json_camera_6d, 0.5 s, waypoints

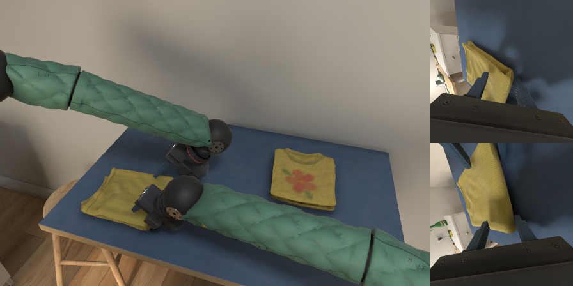R -172 183 798, -53 35 77, 73 65 21, 55. L -136 108 896, -66 60 46, 73 65 20, 55. Camera 669, 0 -79 -61
{"right": {"position": [-0.172, 0.183, 0.798], "rotation": [0.428, -0.672, 0.605, 0.730, 0.652, 0.207], "gripper": 0.055}, "left": {"position": [-0.136, 0.108, 0.896], "rotation": [0.177, -0.470, 0.865, 0.734, 0.649, 0.203], "gripper": 0.055}}

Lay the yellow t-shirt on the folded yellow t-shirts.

{"right": {"position": [-0.172, 0.186, 0.800], "rotation": [0.427, -0.672, 0.605, 0.730, 0.651, 0.208], "gripper": 0.048}, "left": {"position": [-0.138, 0.110, 0.898], "rotation": [0.175, -0.471, 0.865, 0.726, 0.655, 0.210], "gripper": 0.048}}
